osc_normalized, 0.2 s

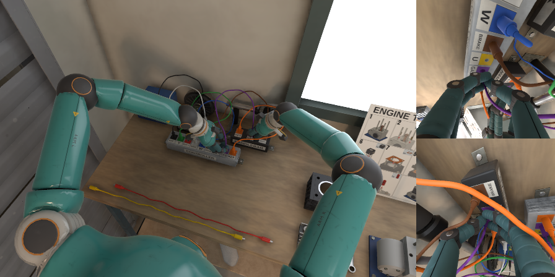R 684 -62 880, 33 39 -86, -93 30 -22, 0, tips 0 -7 145, 12 2 146, -12 10 146. L 581 29 876, 33 -43 -84, 94 26 23, 0, tips 0 6 144, 12 2 144, -12 -8 146. Base. Camera 5 -138 1685, 57 22 -79, 34 -94 -2

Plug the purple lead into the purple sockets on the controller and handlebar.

[-0.005, 0.000, 0.054, 0.000, 0.000, 0.000, 1.00, 0.000, -0.045, 0.009, 0.000, 0.047, 0.008, 0.000, 0.034, 0.006, 0.000, 0.000, 0.066, 0.000, 0.000, 0.000, 1.00, 0.000, 0.093, 0.050, 0.000, -0.089, 0.035, 0.000, -0.081, 0.034, 0.000, 0.000, 0.000]
